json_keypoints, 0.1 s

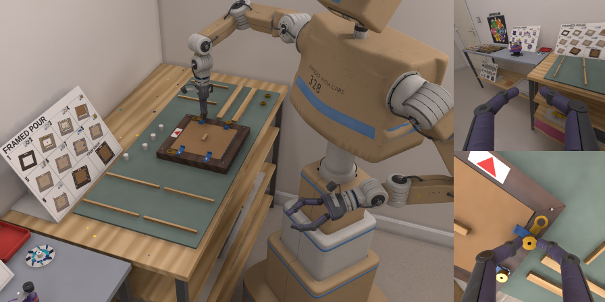R 234 -562 870, 0 0 -100, -31 -95 0, 19, tips 0 -18 145, 0 17 145. L 331 179 969, 91 -33 -27, -34 -94 0, 34, tips 0 25 146, 0 -25 146. Base. Camera 968 905 1937, -40 -69 -61, -87 50 1
{"right": {"points": [234.5, -562.2, 990.0, 240.5, -544.0, 870.0, 228.4, -580.6, 870.1], "thumb": [0.0, -17.8, 145.5], "index": [0.0, 17.4, 145.4]}, "left": {"points": [221.9, 218.1, 1001.4, 321.6, 153.6, 969.3, 339.8, 204.1, 969.3], "thumb": [0.0, 25.1, 145.6], "index": [0.0, -25.3, 146.2]}, "base": [0.0, 0.0, 0.000]}

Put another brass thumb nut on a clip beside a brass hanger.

{"right": {"points": [234.1, -562.2, 988.6, 237.9, -551.1, 868.6, 230.3, -574.0, 868.6], "thumb": [0.0, -1.5, 138.7], "index": [0.0, -4.8, 135.5]}, "left": {"points": [221.7, 218.1, 1001.5, 321.3, 153.3, 969.4, 339.6, 204.4, 969.3]}, "base": [0.1, 0.0, 0.000]}
